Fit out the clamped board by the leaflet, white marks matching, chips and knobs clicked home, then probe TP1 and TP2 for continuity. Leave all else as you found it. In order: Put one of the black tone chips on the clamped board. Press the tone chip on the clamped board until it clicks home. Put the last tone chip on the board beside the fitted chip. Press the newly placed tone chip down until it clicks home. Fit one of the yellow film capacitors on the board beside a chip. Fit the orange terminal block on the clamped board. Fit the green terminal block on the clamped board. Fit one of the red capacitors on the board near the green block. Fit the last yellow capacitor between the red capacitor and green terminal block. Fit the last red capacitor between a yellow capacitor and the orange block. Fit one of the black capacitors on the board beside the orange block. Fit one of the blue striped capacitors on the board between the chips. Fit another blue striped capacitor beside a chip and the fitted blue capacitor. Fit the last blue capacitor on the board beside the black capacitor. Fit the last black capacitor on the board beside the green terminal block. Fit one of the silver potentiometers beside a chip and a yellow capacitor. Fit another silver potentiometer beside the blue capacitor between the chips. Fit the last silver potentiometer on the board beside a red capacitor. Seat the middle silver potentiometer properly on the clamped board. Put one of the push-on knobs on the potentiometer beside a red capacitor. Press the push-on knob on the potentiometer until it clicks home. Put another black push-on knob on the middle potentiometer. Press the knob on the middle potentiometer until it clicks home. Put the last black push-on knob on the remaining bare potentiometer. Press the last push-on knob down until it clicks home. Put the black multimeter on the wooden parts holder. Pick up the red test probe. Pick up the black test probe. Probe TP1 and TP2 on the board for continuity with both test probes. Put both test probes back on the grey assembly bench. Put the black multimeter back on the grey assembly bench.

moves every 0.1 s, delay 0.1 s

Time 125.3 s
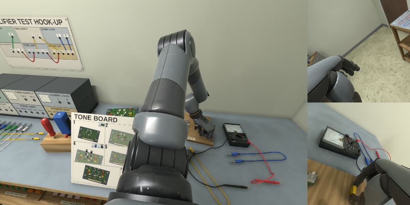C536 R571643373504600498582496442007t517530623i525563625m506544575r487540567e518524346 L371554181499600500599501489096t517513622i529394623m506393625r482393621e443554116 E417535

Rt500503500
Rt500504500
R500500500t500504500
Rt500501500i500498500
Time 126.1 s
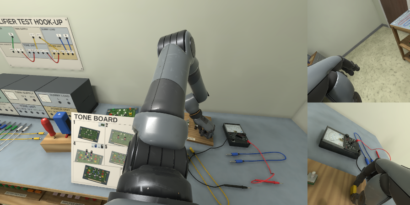C536 R571643373504600498582496442003t516534623i525563624m506544574r487540566e518525346 L371554181499600500599501489096t517513622i529394623m506393625r482393621e443554116 E417535

Rm500500497r500500497
Rt502507498i499494498m500500497r500500497
Rt502503499i500497499m500500497r500500497
R500499500m500500497r500500497
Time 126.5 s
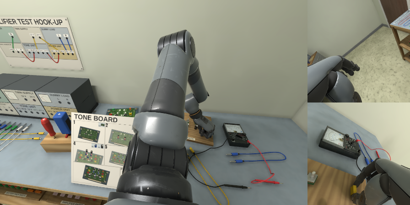C536 R571643373504600498582496442002t516535623i525562624m506544570r487540562e518525346 L371554181499600500599501489096t517513622i529394623m506393625r482393621e443554116 E417535

R500496500m500500497r500501498
R500491500
R500483499
R498476499500501500500
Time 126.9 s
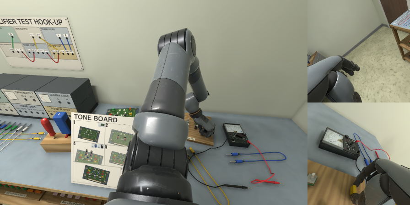C536 R571641373504600498582496442003t516534623i525563624m506544566r487541559e519523345 L371554181499600500599501489096t517513622i529394623m506393625r482393621e443554116 E417535

R488478499500507500500
R478485500501513500500t502505499i500495499r500501500
R470493502500516500500t502506499i500494499m500501499r500501499
R467498504500518500500t501507498i499493498m500501498
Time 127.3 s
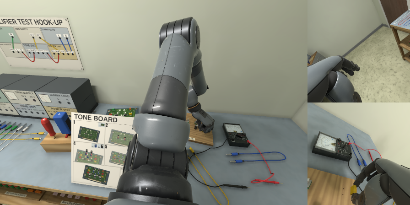C536 R566633373504600499576496435003t517534623i525563624m506544566r487541559e519517342 L371554181499600500599501489096t517513622i529394623m506393625r482393621e443554116 E417535

R466500506500519501500t501509498i499491498r500501498
R465500507500519501500t501510497i499490497
R465500508500519500500t502511497i499489497m500500499
R466500508500519500500t503510497i499489496
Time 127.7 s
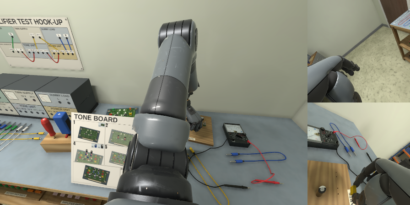C536 R551632375503600498555496416003t516535623i525562625m506545564r486543557e518518342 L371554181499600500599501489096t517513622i529394623m506393625r482393621e443554116 E417535

R466500509500519500500t502508498i500493498
R466500510501519500500i500496499
R466500509501519501500t499496503i500503503m500499511r500497510
R466500509500519501500t499497503
